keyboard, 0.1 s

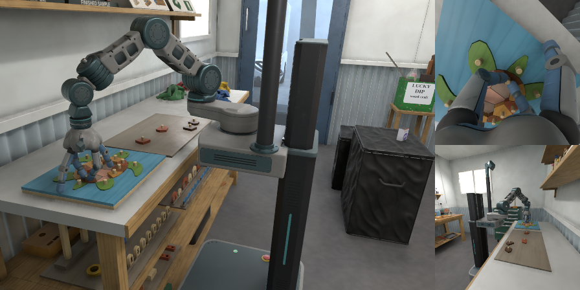R -392 466 906, -1 100 0, -89 -1 45, 6, tips 0 -12 156, 97 0 156, 0 13 156, -97 0 156. Base. Camera 1309, 1 36 93, 100 -3 0

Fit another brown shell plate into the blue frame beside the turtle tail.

> x1 thumb 0 -4 2 middle 0 6 3
